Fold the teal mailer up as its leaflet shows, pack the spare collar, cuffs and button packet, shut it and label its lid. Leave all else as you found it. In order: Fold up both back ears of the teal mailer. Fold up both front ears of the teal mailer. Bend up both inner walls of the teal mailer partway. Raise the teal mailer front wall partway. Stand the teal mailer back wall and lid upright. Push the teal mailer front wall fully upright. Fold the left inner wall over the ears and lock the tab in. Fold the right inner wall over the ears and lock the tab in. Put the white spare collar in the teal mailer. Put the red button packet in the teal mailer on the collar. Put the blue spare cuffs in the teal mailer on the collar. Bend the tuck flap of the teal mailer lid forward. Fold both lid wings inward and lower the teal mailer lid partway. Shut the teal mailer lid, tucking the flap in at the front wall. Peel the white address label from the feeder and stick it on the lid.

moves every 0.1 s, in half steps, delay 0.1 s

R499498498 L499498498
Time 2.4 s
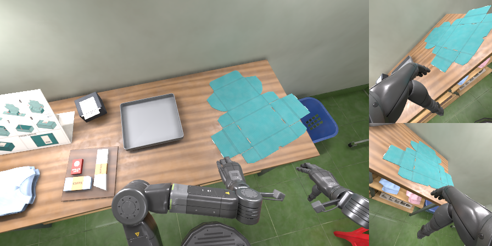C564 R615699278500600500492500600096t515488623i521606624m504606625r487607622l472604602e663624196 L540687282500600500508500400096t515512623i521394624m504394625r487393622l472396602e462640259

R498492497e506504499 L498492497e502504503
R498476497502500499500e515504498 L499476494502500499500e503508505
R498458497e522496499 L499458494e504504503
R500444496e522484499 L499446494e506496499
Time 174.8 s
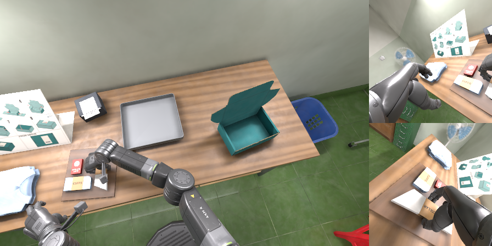C564 R397722299500600500401501489052t515514624i523581625m506582626r490540566l479539560e491673272 L381680253468593518584537459070t515496625i523411625m506411625r490460566l479461559e356643185

Rt500499500i501500500m500494500
Rt500502500i500499500m500499499
Rt501507500i500498500m500498499r500500498l500501498
Rt501513499i499495500m500497499r500500497l501500497
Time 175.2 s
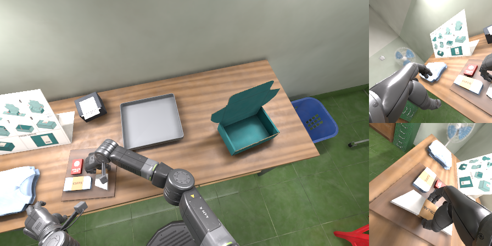C564 R397722299501600500401501489049t515515624i524579625m506578625r490540566l478539559e491673272 L381680253468593518584537459070t515496625i523411625m506411625r490460566l479461559e356643185

Rm500496499l501501497
Rt500512498i499493499m500493499r500500497l501501497
Ri500492499r500500497
Rm500493499l500500498
Rr500500497l500500498
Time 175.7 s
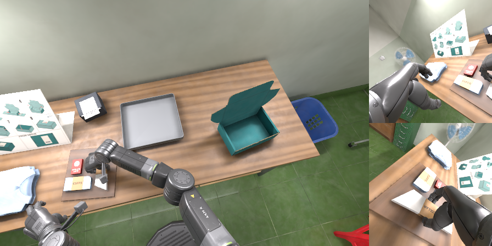C564 R397722299501600500401501489044t515518624i524577625m506577625r490540561l479540555e491673272 L381680253468593518584537459070t515496625i523411625m506411625r490460566l479461559e356643185

hold
R502486499r500501497l500501498
R502470499
R503446498498500505500t501511499i499494499m500494499l500501498
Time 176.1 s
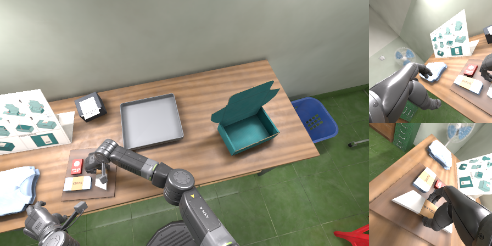C564 R397721299501600500401501489041t515519624i524576625m506575625r490541558l479541553e491672272 L381680253468593518584537459070t515496625i523411625m506411625r490460566l479461559e356643185

R506428499498500513500r499501498
R507412501498500517500
R507406501497500520500
R504424500498500517500i500494499r500502499
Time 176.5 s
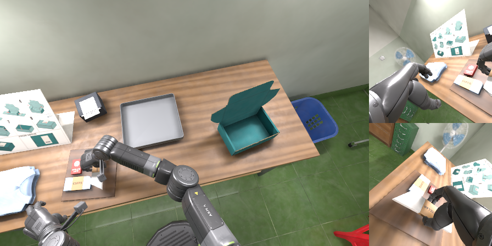C564 R397707299492600499401492489039t515520624i524575625m507574625r490542556l478541551e497671276 L381680253468593518583537459070t515496625i523411625m506411625r490460566l479461559e356643185

R503460498
hold
R502498499
hold
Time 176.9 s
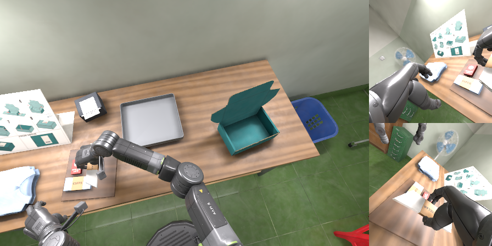C564 R397699299486599499402486489038t515521624i524574625m507574625r490543556l478541551e498670277 L381680253468593518584537459070t515496625i523411625m506411625r490460566l479461559e356643185

R509496500500502500500 L503498501
R541490500500510504500t501511498i499494500m499494499 L502498508499496498500e503494510
R577482502502518508500 L498500517499494498500e507488517
R602476506503524510500 L498500524499492498500e510486522
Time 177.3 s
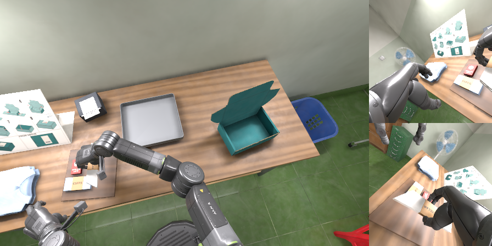C564 R401699299485599499401485493037t515521624i524574625m506573625r490543556l478541551e507674279 L380680254468593517584536460070t515496625i523411625m506411625r490460566l479461559e357642187

R602474506502526508500 L499500526500492500500e511486524
R600476506500526509500 L497500523499492498500e509486520
R599478504502524508500 L494502522499492498500e509486520
R599476504502524508500 L495502524499492498500e509486520
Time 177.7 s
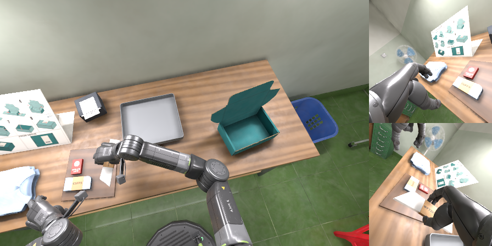C564 R421694301479598504403478510037t515521624i524573626m506573625r490543556l478541551e529679281 L379681259468594514587535465070t515496625i523411625m506411625r490460566l479461559e358639191

R600476503502524508500 L494502531499490498500e512484525
R600476506502524508500 L487506558500480496500e527472547
R597478505502524508500 L477512586499470494500e549458575
R598478507502524508500 L473514607498464492500e564460588
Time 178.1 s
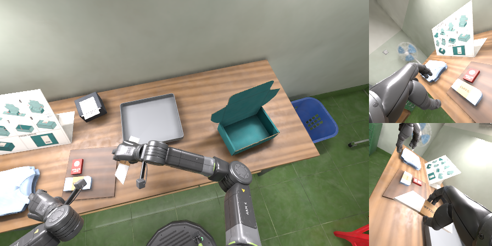C564 R441689302474596511407472525036t515521624i524573626m506573625r490543556l478541551e549680279 L377683268470595511591532474070t515496625i523411625m506411625r490460566l479461559e364634200

R595478506502522508500e598486474 L472512610499464494500e572480590
R592478503502522508500 L472512605499466494500e577506587
R586478502502522508500 L473514598499468494500e581526583
R586480502502522508500 L476530584499472489500e583536575
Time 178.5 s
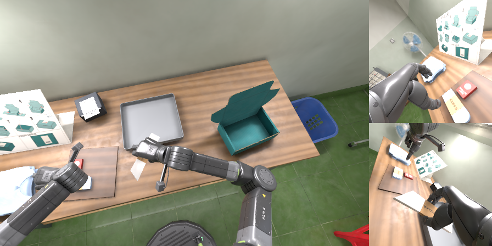C564 R459686304471594516414467539036t515521624i524573626m506573625r490543556l478541551e568677273 L371686289473596501596527496070t515496625i523411625m506411625r490460566l479461559e378633218

R589478503502522508500 L478548575499476487500
R592476503502522508500 L482570549501484486500
R593478502502524508500 L489592522503492485500
R570482502501518506500 L495578503502498487500
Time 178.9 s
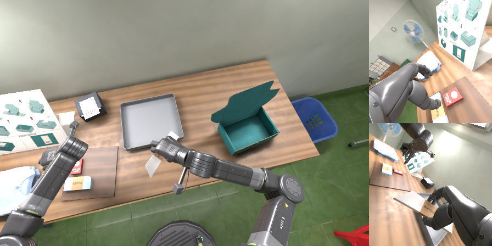C564 R475682305468592522422462550036t515521624i524573626m506573625r490543556l478541551e582672266 L368694301481598497598520510070t515496625i523411625m506411625r490460566l479461559e390640227

R533490497 L496542497
R505496497500502500500t500511498i500494499
L499500498502500499500
hold
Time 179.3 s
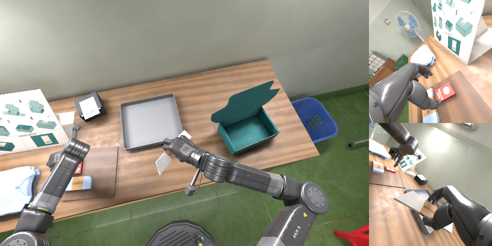C564 R484680306468591525428459556036t515521624i524573626m506573625r490543556l478541551e591665260 L367704302486599498598514511070t515496625i523411625m506411625r490460566l479461559e392646228

hold
hold
hold
R498498497 L497498495
R495498496
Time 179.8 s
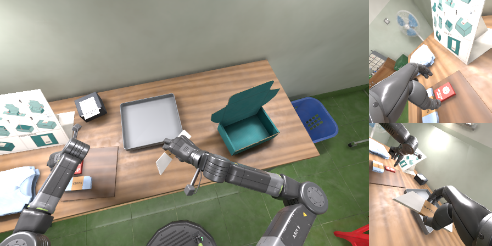C564 R484680306468591525428459556036t514521624i524573626m506573625r490543556l478541551e591665260 L367704302486599498598514511070t515496625i523411625m506411625r490460566l479461559e391646227

L497496495
hold
hold
hold
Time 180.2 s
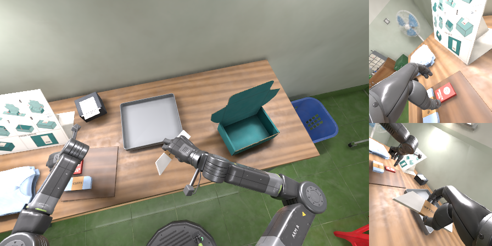C564 R483680306468591525428459556036t514521624i524573626m506573625r490543556l478541551e590666261 L367704302486599498598514511070t515496625i523411625m506411625r490460566l479461559e391646227

L498530497500500491500
L496560497502500483500
L496572497501500481500
L496558497502500487500
R500496496 L499548498501500490500
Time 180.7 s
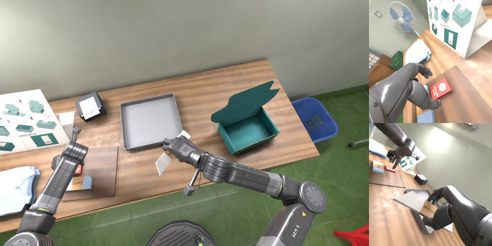C564 R483680306468591525428459556036t514521624i524573626m506573625r490543556l478541551e590666261 L367715302496600499599504511070t515496625i523411625m506411625r490460566l479461559e392653227

L498538497503500494500
L498522497
hold
L499498498500500500500
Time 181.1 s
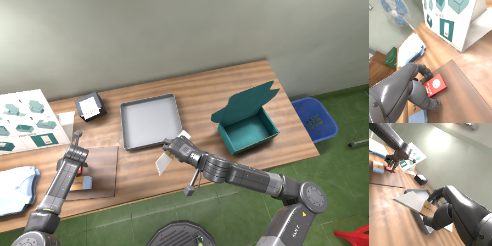C564 R484680306468591525428459556036t514521624i524573626m506573625r490543556l478541551e590666261 L367722302500600500599500511070t515496625i523411625m506411625r490460566l479461559e392656227

Lt500498500i500503500m500503500
R499498498 L501498497t500496500i500505500m500505500
Lt500496500i500505500m500505500
Lt500496500i500505500m500505500
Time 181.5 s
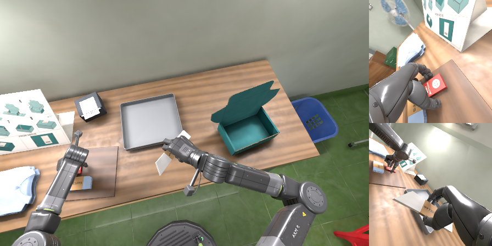C564 R484680306468591525428459556036t514521624i524573626m506573625r490543556l478541551e590666261 L367722302500600500599500511066t515494625i523414625m506413625r490460566l479461559e393656227

Lt500496500i500505500m500505500
Li500505500m500505500
Lt500496500i500505500m500505500
Lt500496500i500505500m500505500
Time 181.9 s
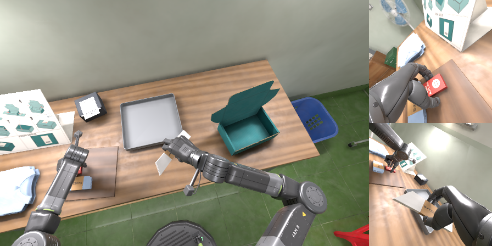C564 R483680306468591525428459556036t514521624i524573626m506573625r490543556l478541551e590666261 L367722302500600500599500511054t515489625i523420625m506420625r490460566l479461559e392656227

Lt500496500i500505500m500505500
Lt500496500i500505500m500505500
Lt500496500i500505500m500505500
Lt500495500i500505500m500505500
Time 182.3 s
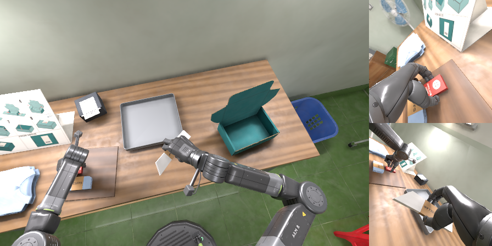C564 R483680306468591525428459556036t514521624i524573626m506573625r490543556l478541551e590666261 L367722302500600500599500511044t515485625i523426625m506426625r490460566l479461559e392656227

Lt500499500i501500500m500501500
Lt500495499i500501499m500501499
Lt500490498i500503499m500503498r500500497l500500497
Rt502511498i499494498m501496499 Lm500504499
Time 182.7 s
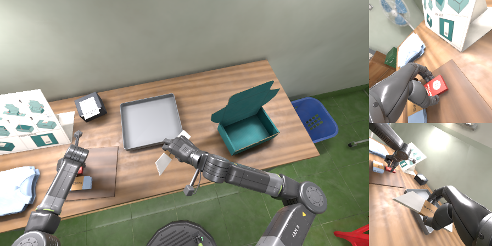C564 R484680306468591525428459556036t514521624i524573626m506573625r490543556l478541551e590666261 L367722302500600500599500511042t515484624i524427625m506427625r490460565l479461559e392656227

Li499505500m500505499r500500497
Lt501492499r500500497l501500498
Ll501499498
Lr500500497l501499498
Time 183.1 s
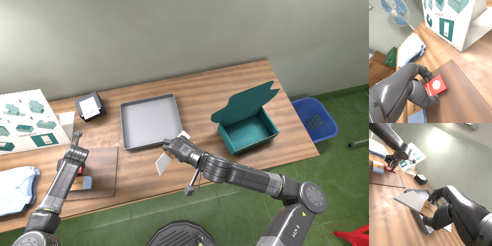C564 R484680306468591525428459556036t515521624i524573625m507573625r490543556l478541551e590666261 L367722302500600500599500511041t515483624i523428626m506427625r490460562l479460555e392656227

Li500505499r500500497l500500498
hold
L498488497r500499497l500500498
L498470497
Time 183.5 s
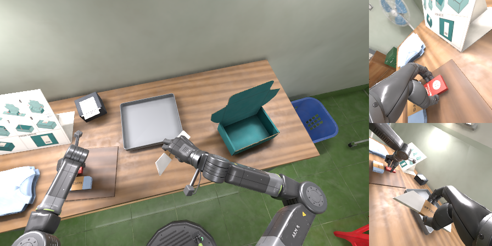C564 R484680306468591525428459556036t515522624i524573625m507573625r490543556l478541551e590666261 L367721302500600500599500511041t515483624i524428626m507428625r490460559l479460553e392656227

L499444498499500503500
L502420499500500512500r500499499l500499499
L505408493499506519500
L508408482500516521500e458444478
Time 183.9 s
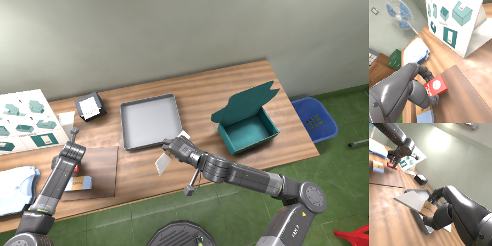C564 R483680306468591525428459556036t515522624i524573625m507573625r490543556l478541551e590666261 L367708302493600499599507510041t515483624i524428626m507428625r490458557l478459552e389649226

L510428469503526517500r499499499l500499499
L510448460505534513500
L510468453505538509500
L512478452504540507500
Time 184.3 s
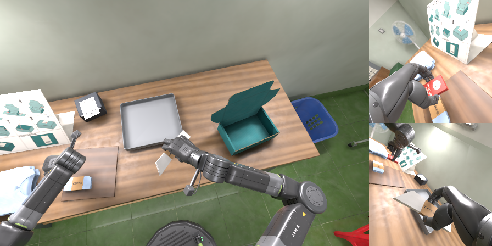C564 R483680306468591525428459556036t515522624i524573625m507573625r490543556l478541551e590666261 L369697295483598505598517489041t515483624i524428626m507428625r490458556l478458551e376640216

L515482453503540505500
L513482454505540504500e447478435
L513482454505540504500
L512482452505542504500
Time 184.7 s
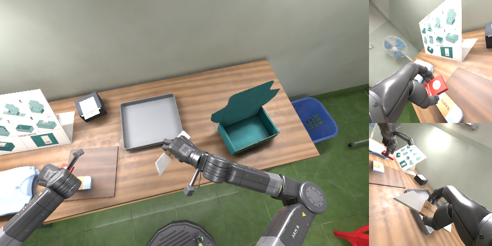C564 R483680306468591525428459556036t515522624i524573625m507573625r490543556l478541551e590666261 L371694288481598511592521467041t515483624i524428625m507428625r490458556l478458551e368638206

L513482454505542504500
L510482453505540504500
L511482455506540506500
L510482453506540506500e470488423
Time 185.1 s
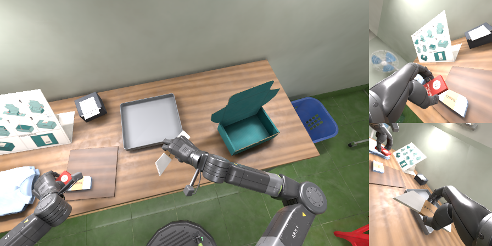C564 R483680306468591525428459556036t515522624i524573625m507573625r490543556l478541551e590666261 L374690278482596521576527441041t515483624i524428625m507428625r490458556l478458551e357635188

L511482455505540504500e475490422
L511480455505540504500
L510484453505540504500
L508482454506540506500
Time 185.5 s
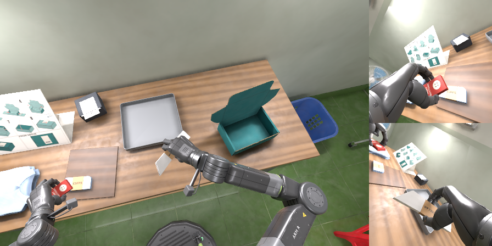C564 R483680306468591525428459556036t515522624i524573625m507573625r490543556l478541551e590665260 L377687269486595529556532423041t515483624i524428625m507428625r490458556l478458551e353634172

L508482454506540506500
L509482456506540506500
L511482455505540504500
L511482455505542504500
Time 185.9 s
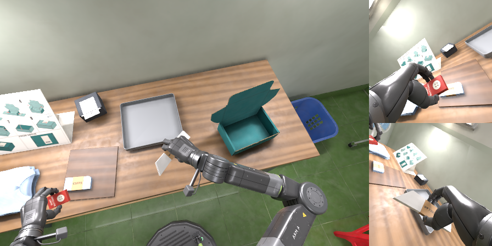C564 R483680306468591525428459556036t515522624i524573625m507573625r490543556l478541551e590665261 L379683261490593535531537412041t515483624i524428625m507428625r490458556l478458551e351636154

L510482457505540504500
L508482457505540504500
L508486466505532504500
L504490482
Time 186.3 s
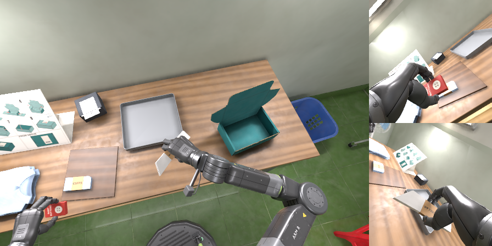C564 R483680305468591525428459556036t515522624i524573625m507573625r490543556l478541551e590665261 L381680253497592540506540409041t515483624i524428625m507428625r490458556l478458551e353637139

L503496496500506500500
hold
hold
L500500500
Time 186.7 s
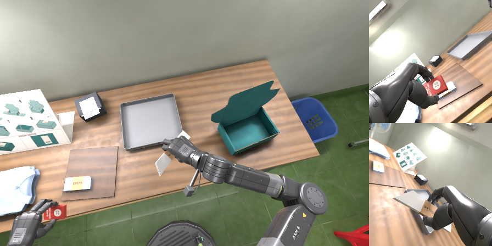C564 R483680306468591525428459556036t515522624i524573625m507573625r490543556l478541551e590665261 L381680252498592540504540409041t515483624i524428625m507428625r490458556l478458551e353637138

B499496500
Rt502511498i499495500m499495499 B498490499
B497482498
B496475497
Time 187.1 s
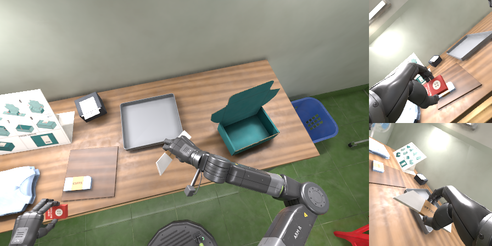C564 R486680306468591525428459556036t516522624i523573626m506572626r490543556l478541551e594665261 L384680253499591540504540409041t515483624i524428625m507428625r490458556l478458551e357637139

B495467497
B493460497
B492454496
B491448495
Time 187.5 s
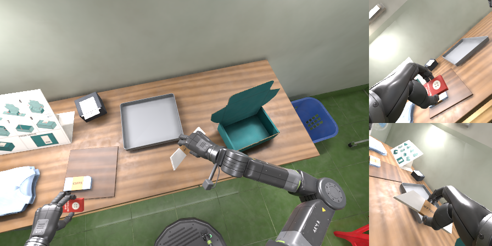C564 R503680311468591525428459557036t516522624i523573626m506572626r490543556l478541551e610665265 L401680260499592540503540409041t515483624i524428625m507428625r490458556l478458551e372637146

B490444494
Rt500511498m500496499 B489439494
B489436494
B489432494
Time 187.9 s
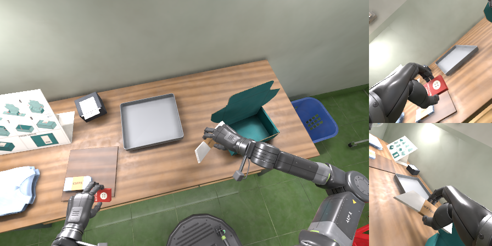C564 R530680318469591526429459558036t516522624i523573626m506572626r490543556l478541551e635665270 L426680268500592540501540409041t515483624i524428625m507428625r490458556l478458551e395637155

B488429494
B487428493
B487428493
Lt502492500i499505499r500499500 B488429493
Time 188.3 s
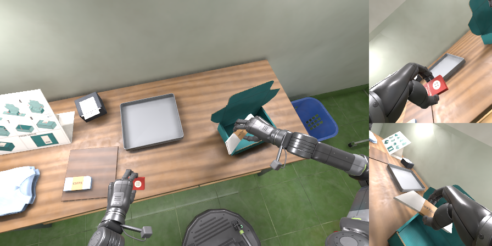C564 R562680327469591526431459559036t516522624i523573626m506573626r490543556l478541551e666665276 L457680279500592540499540408041t515483624i524428625m507428625r490458556l478458551e423637166

B488429494
B488431494
B488433494
Rt499511498i500494499 B489437494
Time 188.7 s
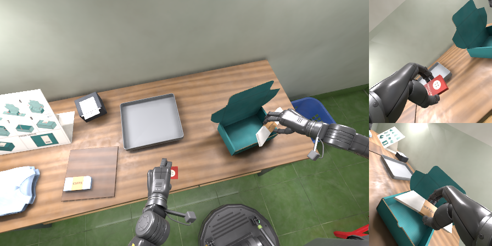C564 R593680334469591527432459561036t516522624i523573626m506573626r490543556l478541551e696665282 L487680288501592540498540408041t517484625i523428625m507428625r490457556l478458551e452637175

Lt500491499 B490440494
B491445495
B492451495
B492456496
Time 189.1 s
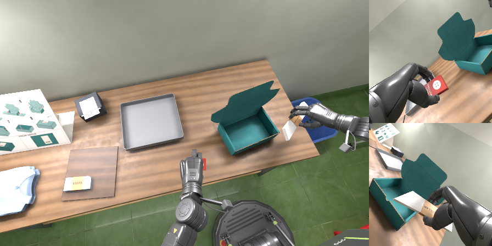C564 R618680340470591527433459562036t514522624i524573626m506573626r490543556l478541551e720665286 L512680295501592540496540409041t516484625i523428625m507428625r490457556l478458551e474637183

B493462496
B495469497
B496476498
B497484499
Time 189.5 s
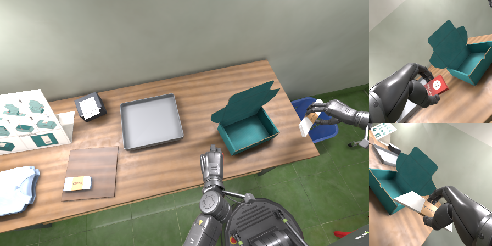C564 R633680342470591528433459562036t514522624i524573626m506573626r490543556l478541551e734666288 L526680299502592540495540409041t516484625i523428625m507428625r490457556l478458551e487638187

Rt502511498 B498491499
Lt499491498m500503499
hold
hold
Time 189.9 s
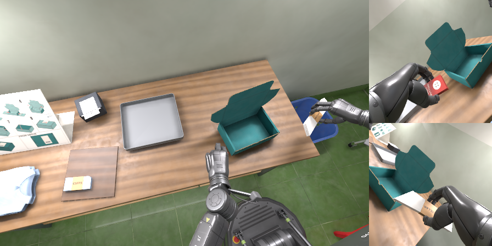C564 R635680343470591528433459562036t515522624i524573626m506573626r490543556l478541551e737666288 L528680299502592540495540409041t515484624i523428625m507428625r490457556l478458551e490638188

hold
hold
R457508492497510499500
R409516485496520497500
